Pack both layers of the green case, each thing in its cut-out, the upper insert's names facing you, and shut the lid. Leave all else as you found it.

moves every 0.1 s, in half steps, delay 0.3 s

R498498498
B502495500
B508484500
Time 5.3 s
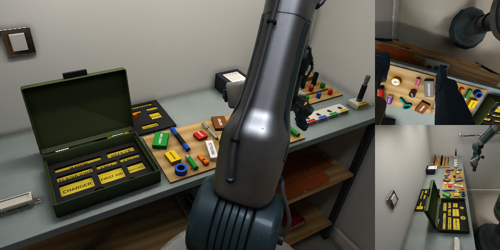C535 R565645432499600499410499457090e538512370

B516469500
R503500503 B523458500
B525453500
B523455500
B518464500
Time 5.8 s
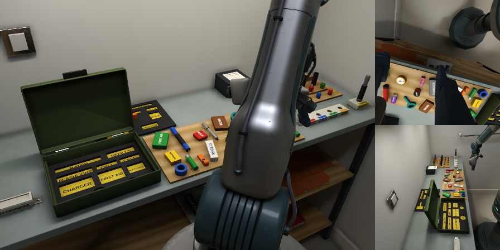C535 R570645438500600500410500457090e542513376

B511479500
hold
hold
hold
hold
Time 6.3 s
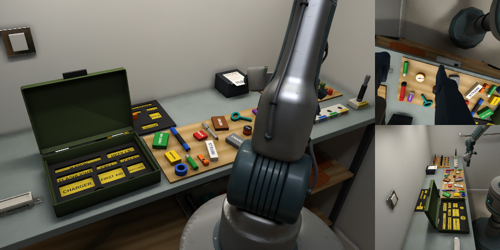C535 R582645455499600499410499457090e555512393

hold
hold
hold
R497478497
R488460499500498500462
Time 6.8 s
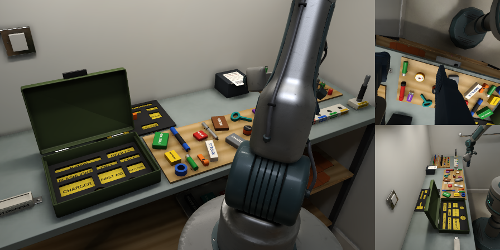C535 R582645454499600499410499457090e555512393

R456454507500494500500
R421462514500490502500
R393478520500486502500
R385490522499482504500
R385512522499480504500
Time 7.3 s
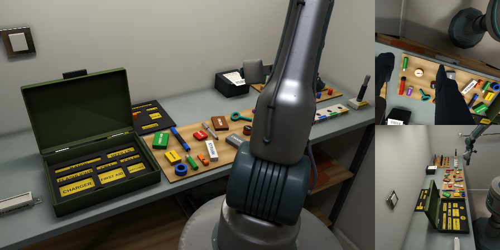C535 R577639455499600499411499455074e552510390

R393534520499480504500
R413562516499482504500
R434582510499484504500
R462586504499488504500
R482576500499490504500
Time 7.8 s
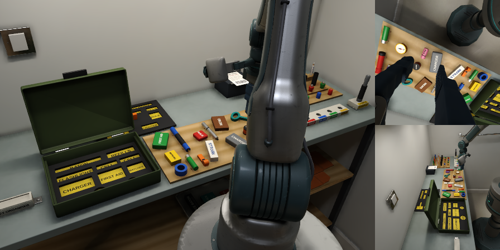C535 R549641461498600498419497441052e542510393

R495556497
R498538498
R498518498
R498506498
hold
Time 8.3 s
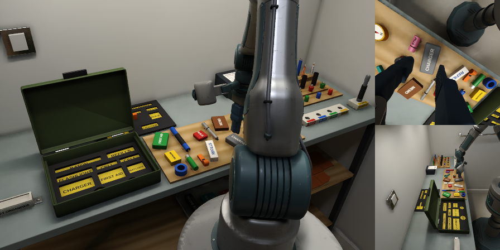C535 R543660462496600496425495435052e540518406

hold
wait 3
R499494496
hold
hold
hold
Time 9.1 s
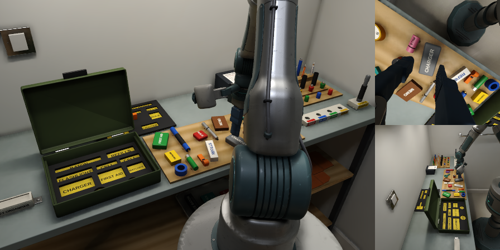C535 R543661462496600497424495435052e540520408

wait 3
R499520496
R499542494
R498556491498500500500
R499550496
R500536498
R502522498
